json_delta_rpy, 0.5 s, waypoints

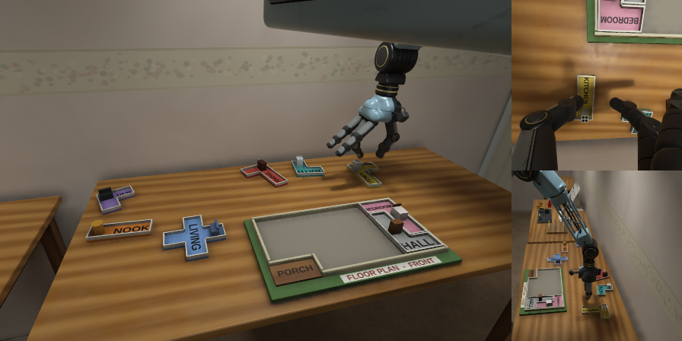R 709 -289 121, -1 7 -100, 6 100 6, 46, tips 0 -35 176, 30 123 158, 0 34 178, -30 124 157. Camera -4 286 491, 85 -24 -47, -27 -96 1

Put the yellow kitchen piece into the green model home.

{"arm": {"position": {"x": 94.8, "y": -32.4, "z": -28.0}, "rotation": {"roll": -0.5, "pitch": -1.1, "yaw": -0.9}, "thumb": {"thumb_x": 0.0, "thumb_y": 0.0, "thumb_z": 0.1}, "index": {"index_x": 0.0, "index_y": 2.1, "index_z": -2.3}, "middle": {"middle_x": 0.0, "middle_y": -0.1, "middle_z": 0.1}, "ring": {"ring_x": 0.0, "ring_y": -0.1, "ring_z": 0.1}}}
